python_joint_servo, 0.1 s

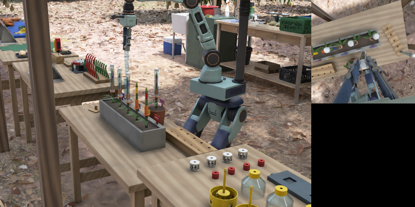R joints 40 18 8 74 -1 84 -18, 459 -282 1154, 7 -2 -100, -25 -97 0, 25. Torso joints 304. Camera 1863 1502 1550, -64 -70 -31, -74 67 1
arm.servo_j([0.701, 0.313, 0.147, 1.297, -0.024, 1.463, -0.307])
arm.gripper.move(0.025)
torso.move(0.304)

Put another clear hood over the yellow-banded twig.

arm.servo_j([0.623, 0.315, 0.168, 1.220, -0.033, 1.537, -0.210])
arm.gripper.move(0.022)
